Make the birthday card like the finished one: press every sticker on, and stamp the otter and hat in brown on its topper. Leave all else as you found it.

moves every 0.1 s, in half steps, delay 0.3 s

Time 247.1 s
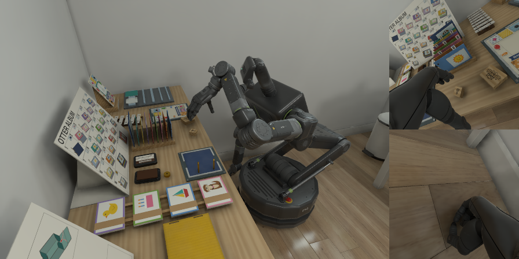C532 R549853590513599491418516555000t517538609i518560607m507544574r490540566l479539559e573725585 L502629487497600505594502535096t515512623i521394624m504394625r487393622l472396602e553624433

Rt501506498i500499500
hold
Rt501505499i500499500
hold
Rt500504496
Rt501506495i501497499m500500497r500500497l500500498
hold
R500498500m500500497r500500497l501500497
Rm500500497r500500497
Rm500500497l501501498
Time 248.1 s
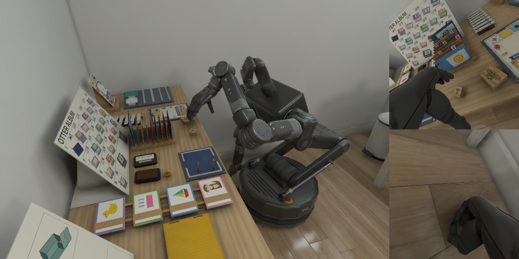C532 R549853590513599491418516555000t518539608i518561607m507544572r490540564l479539558e573725585 L502629487497600505594501535096t515512623i521394624m504394625r487393622l472396602e553624433

Rm500500497r500500497l500500498
hold
Ri500497499m500500497r500501498l500501498
hold
R500496500
R500494500
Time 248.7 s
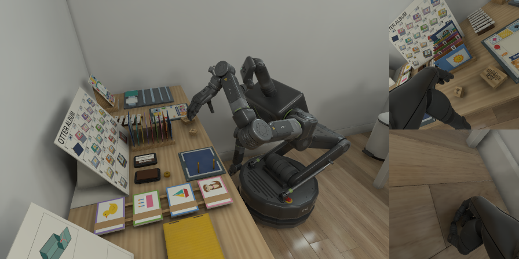C532 R549853590513599491418516555000t518539608i519561607m507544568r490540560l479539554e573725585 L502628487497600505594502535096t515512623i521394624m504394625r487393622l472396602e553624433

Rt500505497r500501499
R500494500t500503498i500497499m500500501r500501500
R500494500r500500501l500500501
R501494502m500500502
R500492500
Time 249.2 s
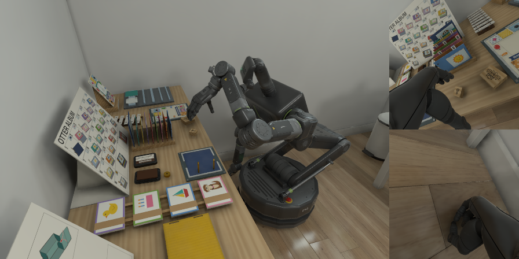C532 R549853590513599491418516555000t517539608i518562608m507544566r490541558l479541553e575725588 L502628487497600505594502535096t515512623i521394624m504394625r487393622l472396602e553624433

hold
R500494500
hold
hold
hold
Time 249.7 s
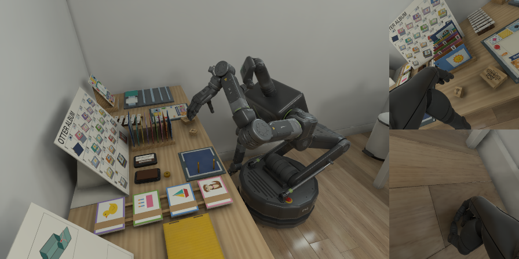C532 R549852590513599491418516555000t517539608i518562608m507544568r490541560l478541554e578725590 L502628487497600504594502535096t515512623i521394624m504394625r487393622l472396602e553624433

hold
R500496500
R500492500
R501490502
R501490502
R500490500e507496517
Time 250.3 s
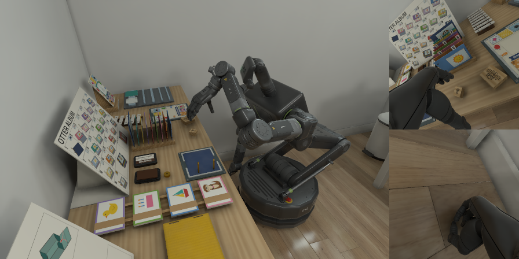C532 R549851590513599491418516555000t517539608i518562608m507544568r490541560l478541554e579724591 L502629487497600505594502535096t515512623i521394624m504394625r487393622l472396602e553624433

R502486499
R502484499
R500482500
R500482500
R500480500
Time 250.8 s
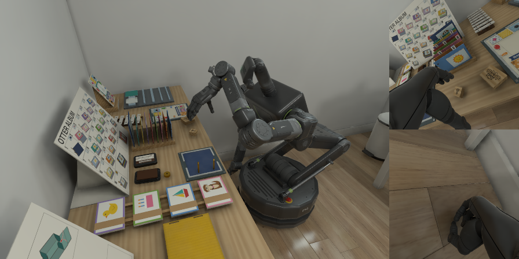C532 R549848590513599491418516555000t517539608i518562608m507544568r490541560l478541554e583723596 L502629487497600505594502535096t515512623i521394624m504394625r487393622l472396602e553624433

R500478500
R500478500
R500476500
R500476500
R500476500
